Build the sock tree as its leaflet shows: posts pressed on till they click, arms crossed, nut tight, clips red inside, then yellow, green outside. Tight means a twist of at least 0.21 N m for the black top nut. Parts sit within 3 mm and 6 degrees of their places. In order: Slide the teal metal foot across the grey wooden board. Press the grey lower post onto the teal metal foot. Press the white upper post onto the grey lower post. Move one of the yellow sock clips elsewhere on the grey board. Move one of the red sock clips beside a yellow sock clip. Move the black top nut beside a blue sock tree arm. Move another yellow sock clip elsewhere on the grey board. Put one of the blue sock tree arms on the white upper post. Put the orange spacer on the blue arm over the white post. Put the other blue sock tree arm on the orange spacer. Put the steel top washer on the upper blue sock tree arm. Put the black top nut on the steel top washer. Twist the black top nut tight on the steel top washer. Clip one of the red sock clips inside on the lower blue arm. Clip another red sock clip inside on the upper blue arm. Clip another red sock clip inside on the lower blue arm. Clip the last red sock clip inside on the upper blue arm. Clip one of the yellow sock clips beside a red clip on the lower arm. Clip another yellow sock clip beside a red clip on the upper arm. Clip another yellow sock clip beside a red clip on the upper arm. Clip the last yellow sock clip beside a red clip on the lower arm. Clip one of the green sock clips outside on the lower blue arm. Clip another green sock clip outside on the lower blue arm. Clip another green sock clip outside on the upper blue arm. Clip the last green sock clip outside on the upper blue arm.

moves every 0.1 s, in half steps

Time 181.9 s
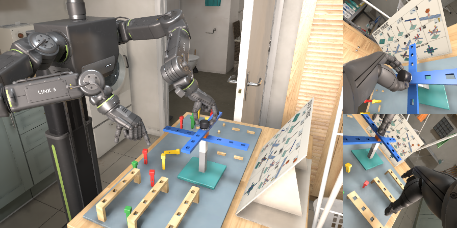C525 R470600423500600500598500479060t513490603i513589604m505536562r491534556l482533550e376558403 L527602456500600499400500493033t512483605i520438605m506438606r492465553l482467548e503533528

Lr500500502l501500501
Ll501500501
hold
Lr500501501l500500501
hold
hold
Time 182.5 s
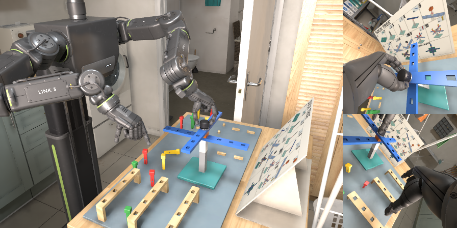C525 R470600423500600500598500479060t513490603i513589604m505536562r491534556l482533550e376558403 L526602456500600500401500489033t512483605i520438605m506438606r492466555l482467550e503533526

hold
L501500503
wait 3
Lt501498500i500501500m500502500
Lt501494500i500505500m500506500
L498498503500504500500i500505500e503510502
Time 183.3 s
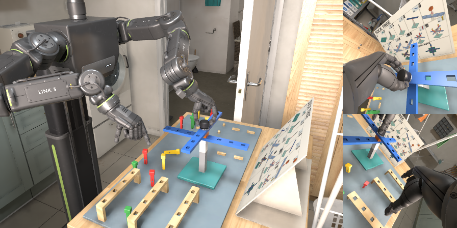C525 R470600423500600500598500479060t513490603i513589604m505536562r491534556l482533550e376558403 L527602456500600500401500489029t513482605i520440605m506440606r492466555l482467550e502533526

L498498503500510500500t500497500i500505500m500506500
L498498503500522500500t500495499i500502500m499503499
L500500504500556500500t501489497i500504498m499505497r500500499l500500499
L498498503500592500500t501483496i499507498m499507497r500500497l501500498
L500498504499618502500t500483495m500508497
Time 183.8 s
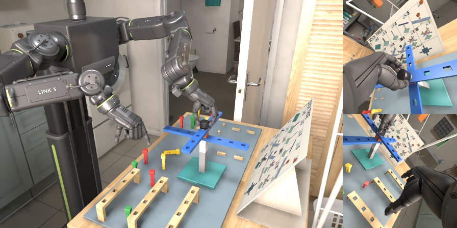C525 R470600423500600500598500479060t513490603i513589604m505536562r491534556l482533550e376558403 L527602456500600500400500508025t514480605i520442605m505442605r492466555l482467549e506533532

L500498504499630502500i499507498l501500498
L500498504497634501500i499508498r500500498l500500498e537510585
L498498503497636501500t499485496r500500498l500500498
L498496503497632501500
L501496503496628500500r500500498l500500498
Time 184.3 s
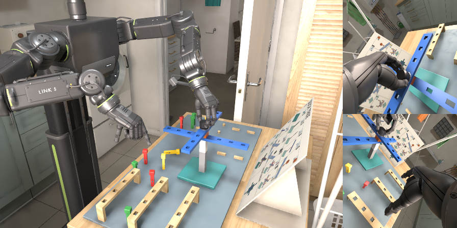C525 R470600423500600500598500479060t513490603i513589604m505536562r491534556l482533550e376558403 L526602456499600502446498584024t513479604i520442605m505442605r492466551l482467546e514535548

L501496503496626500500
L501496503496626500500
L501498503496630503500m500509497r500499498l500499498
L499498502496632503500e466560413
L496498503495616504500
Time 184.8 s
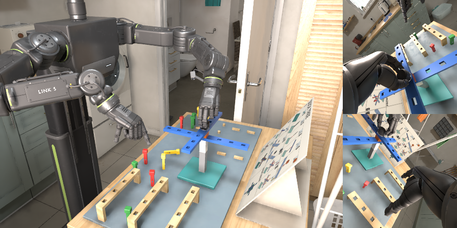C525 R470600423500600500598500479060t513490603i513589604m505536562r491534556l482533550e376558403 L527602456501600502541498591025t514479605i520442605m505442605r492466548l482466543e513550545

L496498503495586504500
L495498504498552503500r499499499l500499500
hold
hold
Lt498488497i499506499m500506498r500499499
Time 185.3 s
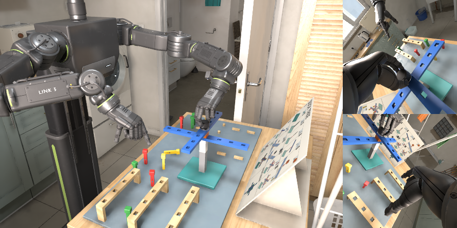C525 R470600423500600500598500479060t513490603i513589604m505536562r491534556l482533550e376558403 L527602456499600500573500569025t513479605i520442605m505442605r491465547l482465543e507553533

L498496503500502500500t498489497i499505499
hold
hold
hold
L497498505500496500500t499493498i500503499m500504499
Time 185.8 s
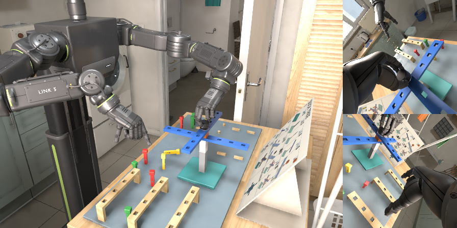C525 R470600423500600500598500479060t513490603i513589604m505536562r491534556l482533550e376558403 L527602456499600500573500568025t513480605i520442605m505442605r491464547l482465543e507553532

L498498503501484498500t500498500i500501500m500501500
L498498503501448498500t500501500i500499500m500499500e531486563
L498496503501410498500t500501500i500498500m500498500
L497498505498380499500t500501500i500498500m500498500
L496498507496368503500t500502500i500498500m500497500
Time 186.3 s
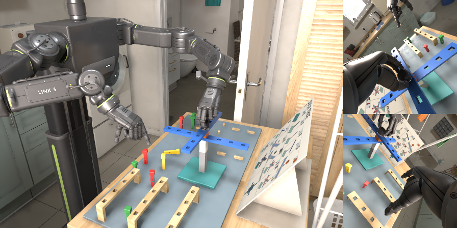C525 R470600423500600500598500479060t513490603i513589604m505536562r491534556l482533550e376558403 L527602456502600503540497592030t512482605i520439605m505440606r491464547l482465543e513549545

L493496505495372502500m500498500e510404540
L492496502495378502500e493396505
L494498503495380502500e486420481
L496498503496374500500r500500501l500500502e484460468
L499498502496368500500r500502505l500500503
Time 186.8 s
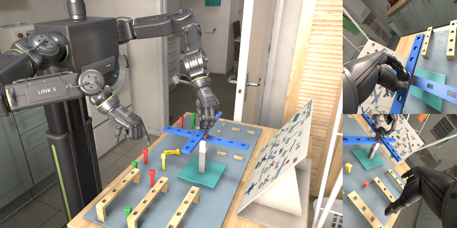C525 R470600423500600500598500479060t513490603i513589604m505536562r491534556l482533550e376558403 L526603456499600502453498588033t512484605i520438605m505438606r491464547l482465543e513532548

L502496501497362498500r500501504l500501502
L502496501497360496500l500501502
L499496502499360497500r500500502l501502503e450504397
L496496503501380498500t500499500l501501503
L496496503501410498500l501501502
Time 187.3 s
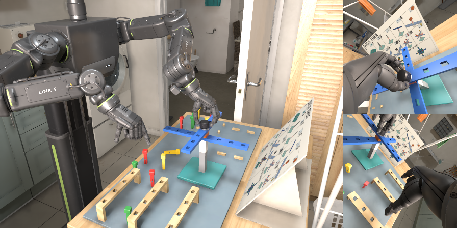C525 R470600423500600500598500479060t513490603i513589604m505536562r491534556l482533550e376558403 L527602456499600499401499513033t512484605i520438605m505438606r492465552l482467548e506532532

L495498504501444498500r500500502l500500501
Ll500500502
L497500505503488499500r500500502
hold
hold
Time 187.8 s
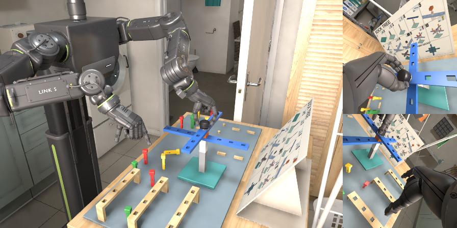C525 R470600423500600500598500479060t513490603i513589604m505536562r491534556l482533550e376558403 L527602456500600500401500488032t512483605i520438605m505438606r492465555l482467550e502534526

L496498503500500500500r500501501
R500500504t500507501i500497501 L498498503t500496500i500504500m500504500
R504500514497492498500t500513501i500492501 L500498504500502500500t500494500i500505500m500506500
R509502525491484495500t499515501i500489501 L500498504500506500500i500505500m500506500
R513504542485474494500t499512500i500488500 L500498504500512500500t500498499i500501499m500501499
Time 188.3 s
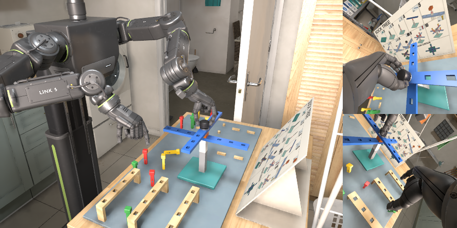C525 R471600424501600498598499482044t513501605i513581605m505536562r491534556l482533550e377559403 L527602456500600500401500489027t512481605i520441606m505441606r492466556l482467550e503534526

R517506551482468492500t500506500i500488500 L498498503500524500500t501492498i499503499m500503498r500500499l500500499e514508519
R520508559480464491500t500506500i500494500 L498500503500558500500t501486496i499506498m500506497r500500497l501500498
R521508560479462488500i500494500 L501498503497594501500t501484496i499508499m500507498
R522508563478460490500t500504500i500497500 L500498504497620501500t500485496i499508498m500507498l501500498
R522508563478460490500t500508499i500492500m500500498r500500498l500500498e535524503 L500498504497632501500r500500498l501500498e542498590
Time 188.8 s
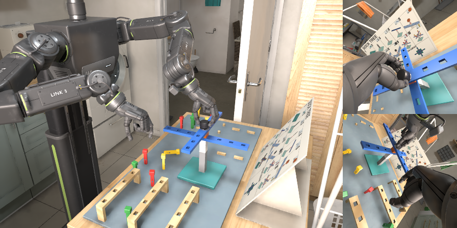C525 R475602435509598485599492508029t512511605i513568605m505536562r491534556l482533550e382564403 L526602456500600500406499533025t513479604i520442605m505442605r492466553l483467548e509534537

R523508561478460490500t500499500i500499500m500501500r501500500l501500500 L498498503500636500500r500500498
R521508560481460489500t500505500i500494500m500500499r500500499l501500500 L498498503498636499500r500500498l500500498
R520510559481462489500t500497500i500502500m500500501r500500501 L498498503497632501500
R518508558481462489500 L501496503496626500500r500500498l500500498
R517508555480464491500 L501496503496626500500
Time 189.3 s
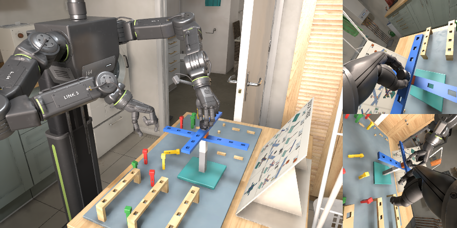C525 R481604446522594475592488537025t513513604i513565605m505536562r492534555l483533550e389570404 L526602456500600502472498596025t513479604i520442605m505441605r492467550l482467546e514538550

R519508556480464491500 L501496503496626500500
R521508557480462491500 L501498503496630503500t500485496r500499498l500499499
R520510559478460490500 L499498502498632503500e463558406
R520510559479460488500 L496498503497612505500
R520510559479460488500 L495498502495584504500
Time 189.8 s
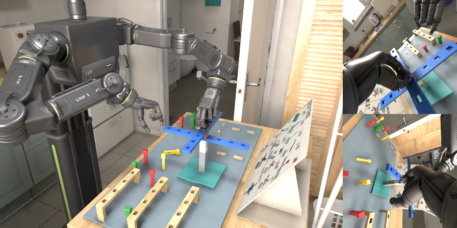C525 R485606458536588469578490562027t512511604i513567605m505536562r492534556l483533550e397575406 L527602456501600501557498582025t514479604i520441605m505441605r492466548l482466544e511552540

R520510559478460490500 L494498503496550503500t498486496r500499499l500499499
R521508560478460490500
R520508559480460491500
R519508556480462491500
R517508548484468491500
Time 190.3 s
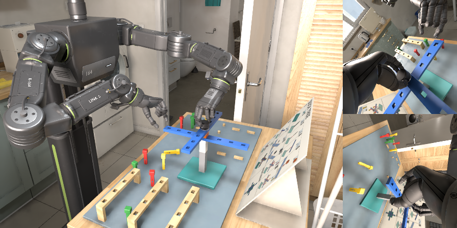C525 R490608469551580468557496582027t512511604i513567605m505536562r492534556l483533550e406578409 L527602456500600499573501568025t512479604i520441605m505441605r492465547l482465543e507553533

R513506539486474492500
R508504527491482495500
hold
hold
hold
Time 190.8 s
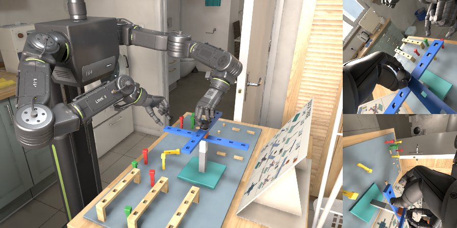C525 R492609474557577470546500589027t512511604i513567605m505536562r492534556l483533550e410579410 L527602456500600500573500568025t512479604i520441605m505441605r492465547l482465543e507553533

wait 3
L496496503
hold
hold
R502514497 L494496503500496500500t500491498i500504499m500505498r500499500
R507530492 L496496503500486500500t500498500i500501500m500501500r500499500
R509540491 L496496503500448500500t500501500i500499500m500499500r500501500e531490556
R508538493 L498496503500410500500t500501500i500498500m500498500r500501500
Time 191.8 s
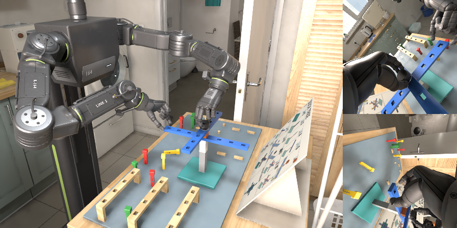C525 R494613473557577471546500589027t512511604i513567605m505536562r492534556l483533550e409580411 L527602456501600501562499579028t512482605i520441605m505441605r492465547l482465543e509552536

R505526498 L497496505500380500500t500501500i500497500m500498500e542448601
Re504500500 L494498506497368501500m500498500
L493498505495372502500i500499500
L494498503495378502500i500501500r500500502l500500501e493398505
L494498503495380502500t501501500i500501500r500501503l500501503e486428483
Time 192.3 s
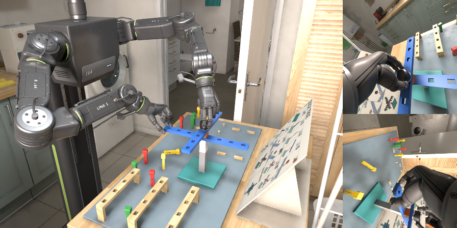C525 R494616473557577470546500589027t512511604i513567605m505536562r492534556l483533550e409581411 L526602456500600502477499597031t512482605i520439605m505438605r492465548l482465544e514536550

L495498502497374501500e485466466
L500496500496366500500
L500496500497362498500r500500502l500500501
L502496501497360496500l500500501
R499498502 L499496502499360497500l500500501e449502398
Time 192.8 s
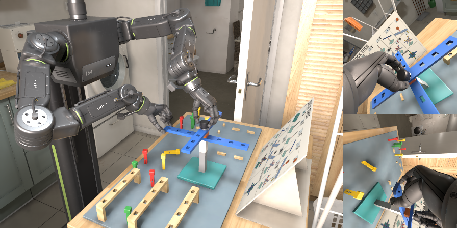C525 R495616473557577470546500589027t512511604i513567605m505536562r492534556l483533550e409581411 L526602456499600499408499539032t512483605i520439605m505438605r492466552l482466546e510532540

L497496501501380498500r500500502l501501502
L496496503502410497500
L496496503503444499500i500499500l500500501
L497498505501470498500r500500502l500500501
Ll500500501
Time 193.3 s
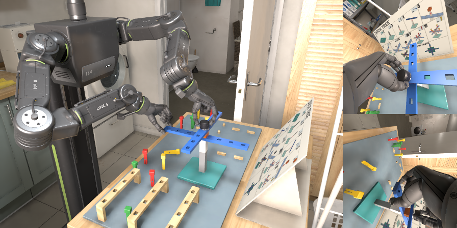C525 R494616472557577470546500589027t512511604i513567605m505536562r492534556l483533550e409581411 L526602456500600499401500489032t512483605i520438605m505438605r492466554l482467549e503533527

hold
Ll500500501
hold
hold
hold
L501500503
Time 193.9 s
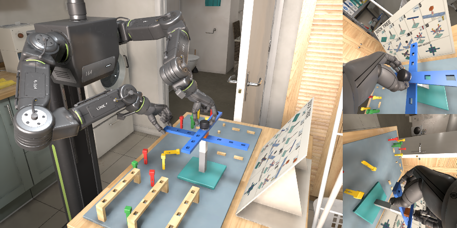C525 R494616472557577470546500589027t512511604i513567605m505536562r492534556l483533550e409581411 L526602456500600500401500488032t512483605i520438605m505438605r492466555l482467550e502533526

hold
L501500503
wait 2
Rt500504500i500497500 L498498503500502500500t500496500i500503500m500504500
Rt500506500i500495500 L498498503500506500500t500495500i500505500m500505500
Ri500495500 L498498503500512500500t500495500m500505500
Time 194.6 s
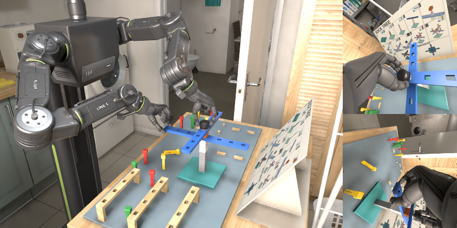C525 R494616472557577470546500589023t513514604i513564605m505536562r492534556l483533550e409581411 L526602456500600500401500489028t513481605i520440605m505441606r492466555l482467550e502534526

Rt500504500i500495500 L500498504500522500500t500499500i499500500m500501500e514506519
Rt500504500i500495500 L500500504500554500500t500493498i499502499m500503498
Ri500495500 L500500504500590500500t501487497i499505499m500506498r499500498l500500498
Rt500504500i500495500 L500498504500618500500t500487497i500506499m500506498l501500498
Rt500504500i500495500 L498496503499630502500t500486497i500507499m500507498r500500497
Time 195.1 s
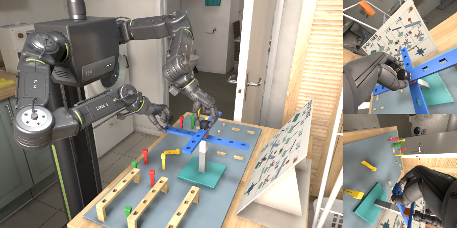C525 R494616472557577470546500589015t513519604i513558605m505536562r492534556l483533550e409581411 L527602456500600501405500532025t513479604i520441605m505442605r491466553l482467548e508533536

Rt500503499i500497499 L498498503499636502500t500486496l501500498e537510585
R501498503500502500500t500508498i501491497m500500498r500500498l500500499 L498498503497636501500r500500498
Rt501514497i502486496m500500497l500500498 L499498502497632501500r500500498l500500498
R500498504t501514496r500500497 L499496502496628500500
Rt501515496i502486496m500500497l501500498 L499496502496626500500i499507498r500500498l500500498
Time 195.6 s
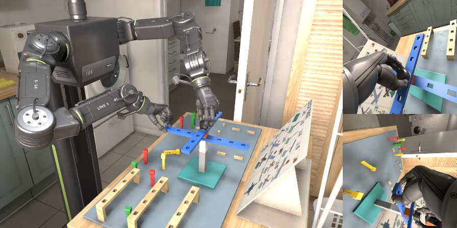C525 R495616473557577470547500588013t513520604i513556605m506537560r492534554l482533548e409581411 L526603456500600502462498592025t513479604i520441605m505441605r492466551l482467546e514537550

Rm500500497r500500498l501500498 L499498502496626500500
Rr500500498 L499498502496630503500
Rm500500497r500500498l500500498 L499498502496632503500r500499498l500499499e467560408
L495498502496616503500
R497500501m500500498r500500498l500500498 L495498502496588503500
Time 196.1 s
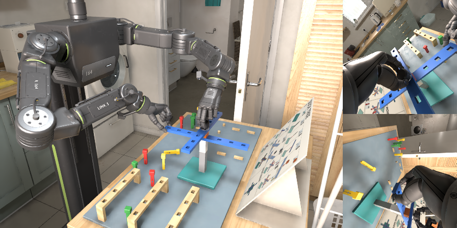C525 R495616473557577470547500588013t513521604i513556605m506537555r492534551l483533545e409581411 L527603456500600501555499583025t513479604i520441605m505442605r492466548l482466544e511552541

Rm500500498r500500498 L494498503497554501500
L495496504
Lt499487497r499499499l500499499
Rm500501499r500501499l500501499
hold
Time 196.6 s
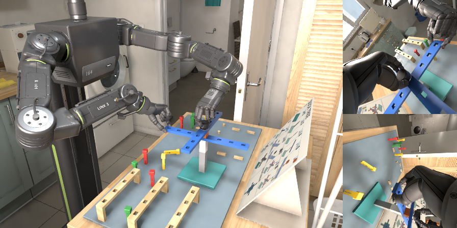C525 R495616473557577470547500588013t513521604i513556605m506537553r492534549l482533544e409581411 L527603456499600500573501568025t512479604i520442605m505442605r491465547l482465543e507553533

L496496503501500498500t500489497i499504499m500505498r500499500
Lt500491498
Rr499501499l500501499 Lm500504499
R498498503500502500500 L497498505500498500500t500494499i500503500m500503499
L497498505500494500500t500498500i500501500m500501500
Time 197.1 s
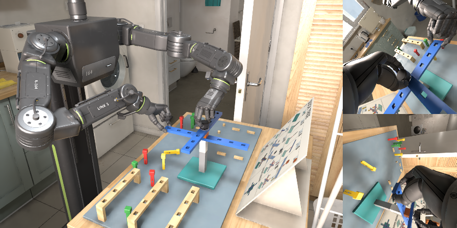C525 R495616473557577470547500588013t513521604i513556605m506538553r491535547l482535543e409581411 L527603456500600500573500568026t512480604i520441605m505442605r491464547l482465543e507553533

R500498504 L498498503500478500500t500501500i500499500m500499500
R500498504500502500500 L498498503501442498500t500501500i500498500m500498500e533488564
L500498504501404498500t500501500i500498500m500498500
R500500504 L497496505498378499500i500498500e542442597
L494496506495368502500
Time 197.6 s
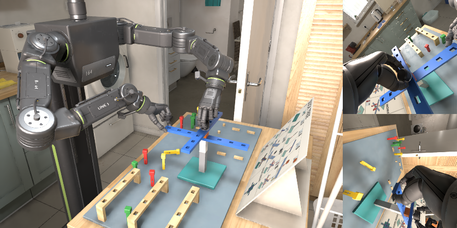C525 R495616473556577469548500588013t512521604i513556605m506538553r491535547l482535542e409582412 L527603456501600502545497589030t512482605i520439605m505440605r491464547l482465543e513548545

L493496505495372502500
L492498502495378502500t500501500i500501500m500499500r500500502l500501501e491402500
R497498501 L493498501496378503500i500501500r500500503e484430475
L496498500496372500500e484472463
L499498502497366498500l500500501
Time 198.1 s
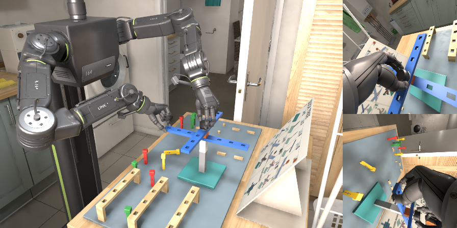C525 R495616473556577469548500588013t512521604i513556605m506538553r491535547l482535542e410582412 L526603456499600502450498586031t512483605i520439605m505438606r492464550l481466544e513532547

L502496501497362496500r500501501
L500494500497362496500l500500501
L497496501499362497500l500500501
L496498503501386498500r500501502l500500502e456522414
L496498503501416498500t501500500e459510429
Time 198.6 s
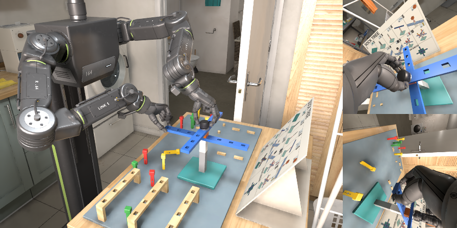C525 R495616473556577469548500588013t512521604i513556605m506538553r491535547l482535542e410582412 L527602456499600499402499518032t512483605i520439605m505438606r492465551l481466545e506534532

L496498503501450498500
Lr500500502l501500501
L497498505
Li500499500r500500502l500500501
Ll500500501
